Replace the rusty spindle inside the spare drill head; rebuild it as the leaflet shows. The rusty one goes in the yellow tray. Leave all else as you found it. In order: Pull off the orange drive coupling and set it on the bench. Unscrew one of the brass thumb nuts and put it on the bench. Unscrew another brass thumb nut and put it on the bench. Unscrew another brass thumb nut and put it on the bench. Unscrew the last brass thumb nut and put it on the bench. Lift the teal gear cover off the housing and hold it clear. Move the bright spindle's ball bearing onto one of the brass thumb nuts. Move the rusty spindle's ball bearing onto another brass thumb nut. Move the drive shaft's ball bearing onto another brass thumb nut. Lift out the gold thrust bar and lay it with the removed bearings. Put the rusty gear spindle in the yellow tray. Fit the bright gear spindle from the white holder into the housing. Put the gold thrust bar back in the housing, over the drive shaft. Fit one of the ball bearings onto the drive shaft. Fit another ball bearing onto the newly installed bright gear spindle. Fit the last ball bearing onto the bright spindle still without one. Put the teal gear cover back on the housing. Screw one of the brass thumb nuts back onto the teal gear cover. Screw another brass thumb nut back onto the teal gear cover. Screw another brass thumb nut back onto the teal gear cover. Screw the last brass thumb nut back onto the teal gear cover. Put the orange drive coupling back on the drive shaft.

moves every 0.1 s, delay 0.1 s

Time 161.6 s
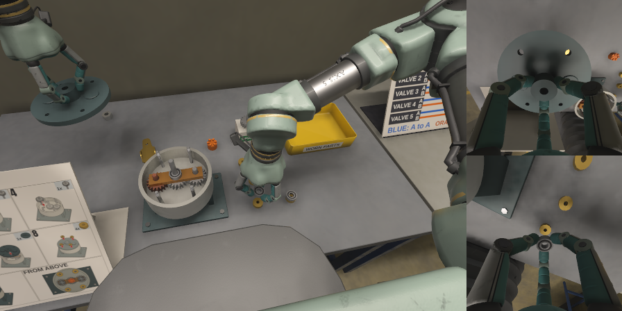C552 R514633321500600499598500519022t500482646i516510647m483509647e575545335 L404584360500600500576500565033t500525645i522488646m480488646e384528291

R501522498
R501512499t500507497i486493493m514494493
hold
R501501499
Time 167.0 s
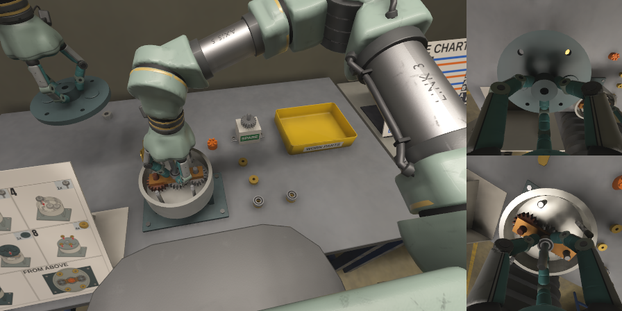C552 R465611325489599498598511518022t500483646i518509647m482509646e538532335 L405583360500600500576500565033t500525645i522488646m480488646e385528291

R502486498
R502486499
R501485499
R501486499 Lt501472485m531516480
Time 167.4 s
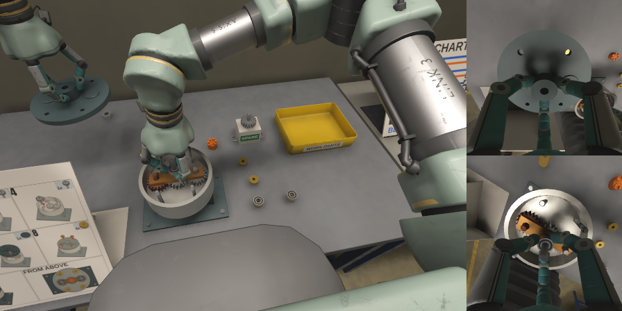C552 R465607325489599498598511518022t500483646i518509647m482509646e539529334 L405583360500600500576500565033t500525645i522488646m480488646e385528291

R501486498
R502486498
R502486499
R502484499
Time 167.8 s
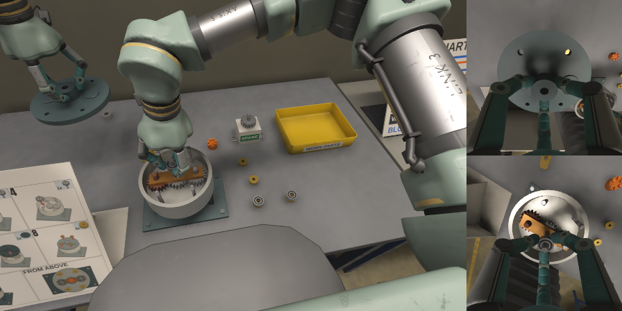C552 R465603324489599498598511518022t500483646i518509647m483509646e539526333 L405583360500600500576500565033t500525645i522488646m480488646e385528291

R503481499
R512478502
R527475507
R546478512
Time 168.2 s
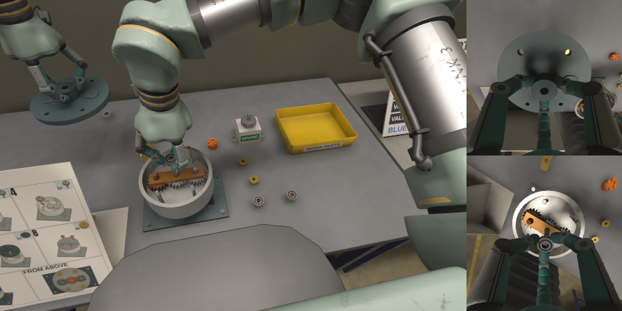C552 R466598325489599498598511518022t500483646i518509647m482509646e543523332 L405583360500600500576500565033t500525645i522488646m480488646e385528291

R563485517
R574496520
R578506522
R575520520
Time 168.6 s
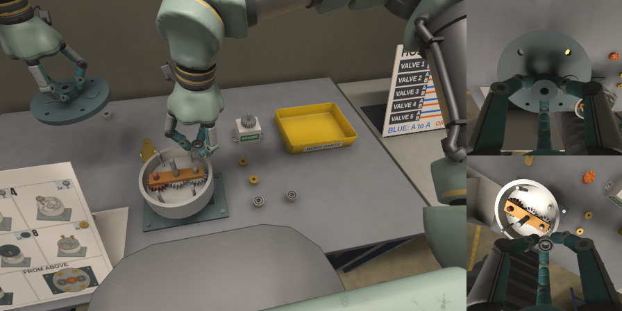C552 R485594331489599498598512518022t500483646i518509647m482509646e564522331 L405583360500600500576500565033t500525645i522488646m480488646e385528291

R567536518
R555553514
R543565511
R530573507e519543505 Lt501472485i464523471m530516480
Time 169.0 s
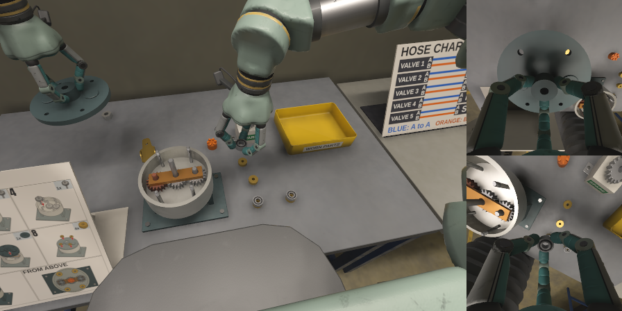C552 R505606337488599498598512518022t500483646i518509647m482509646e581531330 L404583360500600500576500565033t500525645i522488646m480488646e384528291

R520576504 Lt501472485
R513572501t500510495i482491490m517492491 Lt501472485
R507561500 Lt501472485
R504546499 Lt501472485
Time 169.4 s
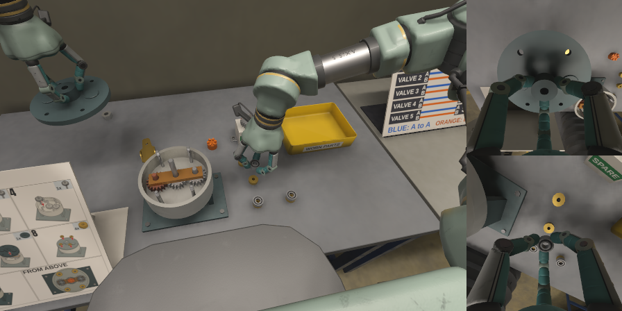C552 R512630339489599498598511518022t500483646i518509646m483510646e583545332 L404583360500600500576500565033t500525645i522488646m479488646e384528291

R502531499 Lt501472485
R501518498 Lt501472485
Lt501472485
Lt501472485
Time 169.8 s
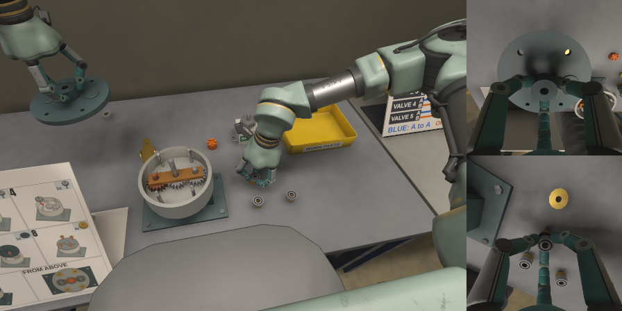C552 R513640339489599498598511518022t500483646i518509646m483510646e582551333 L404583360500600500576500565033t500525645i522488646m479488646e384528291

R500500499 Lt501472485
Lt501472485
Lt501472485
Rt500508497i486494493m512493494 Lt501472485
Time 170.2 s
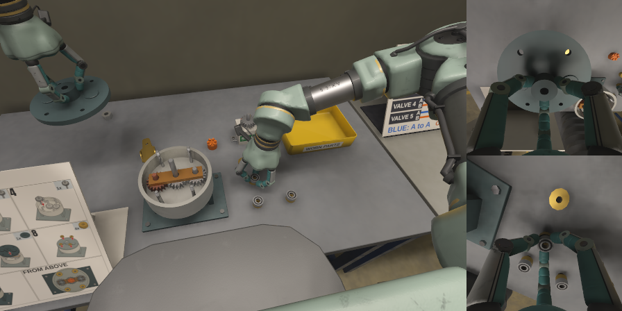C552 R512641339489599498598511518022t500483646i518509646m483510646e582551333 L404583360500600500576500565033t500525645i522488646m479488646e384528291

Rt500503499i495498498m504498498 Lt501472485
Rt500499500i501500500m499500500 Lt501472485i465523471
Rt500498500i502501500m499501500 Lt501472485
Rt500497500i502501500m498502500 Lt501472485
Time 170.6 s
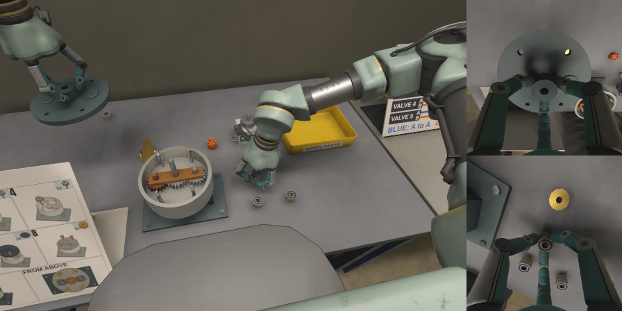C552 R512641339489599498598511518026t500481646i520510647m481510646e582551333 L404583360500600500576500565033t500525645i522488646m479488646e384528291

Rt500496500i503502500m497502500 Lt501472485
Rt500488500i509506500m490506500 Lt501472485
Rt500488500 Lt501472485
Rt500491500 Lt501472485
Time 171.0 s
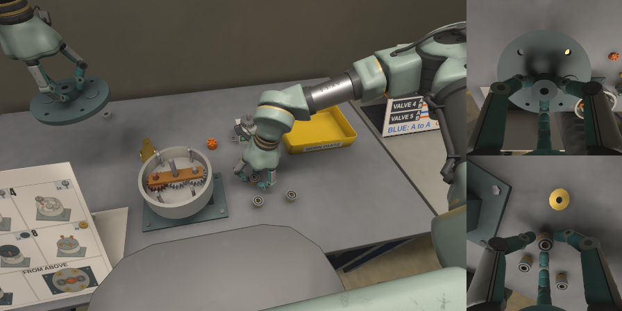C552 R512641339489599498598511518045t500470646i527515647m473515646e582551333 L404583360500600500576500565033t500525645i522488646m479488646e384528291

Lt501472485
Ri501501500 Lt501472485
R501497499 Lt501472485
R501495499i500501500 Lt501472485
R501485499 Lt501472485
